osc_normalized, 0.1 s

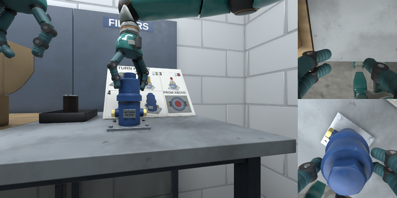R 528 4 128, 0 1 -100, 64 -77 -1, 67, tips 0 -43 145, 12 41 146, -12 41 146. L 448 228 191, -1 0 -100, 1 -100 0, 46, tips 0 32 145, 12 -31 146, -12 -31 146. Base. Head -7 0. Camera 180 -11 85, 99 -13 0, -13 -99 0

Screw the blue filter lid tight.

[0.000, 0.000, 0.000, -0.002, -0.005, 0.347, -0.06, 0.000, 0.000, 0.000, 0.000, 0.000, 0.000, 0.000, 0.000, 0.000, 0.000, 0.000, 0.000, 0.000, 0.000, 0.000, 0.27, 0.000, 0.000, 0.000, 0.000, 0.000, 0.000, 0.000, 0.000, 0.000, 0.000, 0.000, 0.000, 0.000, 0.000]
